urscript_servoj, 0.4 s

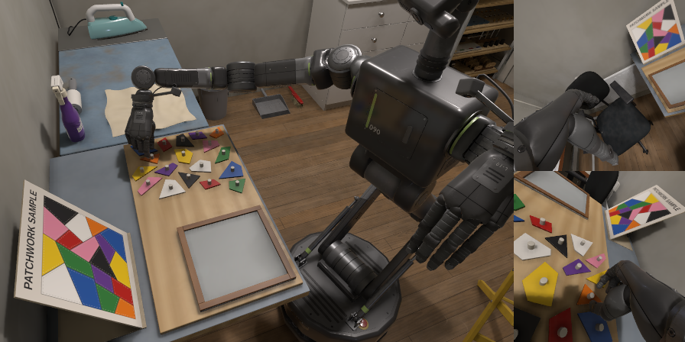R joints 60 52 -29 45 87 -84 -70, 543 -507 52, 0 0 -100, 64 77 0, 14, tips 15 26 125, 15 68 125, 6 43 75, -10 40 66, -22 39 60. L joints 121 63 -67 113 92 -105 50, 389 280 397, 0 0 -100, -100 0 0, 96, tips 15 12 123, 21 -106 124, 4 -106 125, -13 -107 122, -28 -104 102. Torso joints 282. Camera 810 354 819, -45 -55 -71, -80 60 5
servoj([1.0438, 0.9069, -0.5138, 0.7788, 1.5193, -1.4720, -1.2285]) # right
rq_move(217) # right
set_thumb([0.015, 0.026, 0.125]) # right
set_index([0.015, 0.068, 0.125]) # right
set_middle([0.006, 0.043, 0.075]) # right
set_ring([-0.010, 0.040, 0.066]) # right
set_little([-0.022, 0.039, 0.060]) # right
servoj([2.1065, 1.0910, -1.1752, 1.9718, 1.5993, -1.8341, 0.8696]) # left
rq_move(0) # left
set_thumb([0.015, 0.012, 0.123]) # left
set_index([0.021, -0.106, 0.124]) # left
set_middle([0.004, -0.106, 0.125]) # left
set_ring([-0.013, -0.107, 0.122]) # left
set_little([-0.028, -0.104, 0.102]) # left
set_torso([0.282])

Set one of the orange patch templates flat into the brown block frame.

servoj([1.0145, 0.8987, -0.5081, 0.7750, 1.5215, -1.4479, -1.2429]) # right
rq_move(242) # right
set_thumb([0.015, 0.034, 0.125]) # right
set_index([0.015, 0.061, 0.126]) # right
set_ring([-0.010, 0.040, 0.067]) # right
set_little([-0.021, 0.039, 0.060]) # right
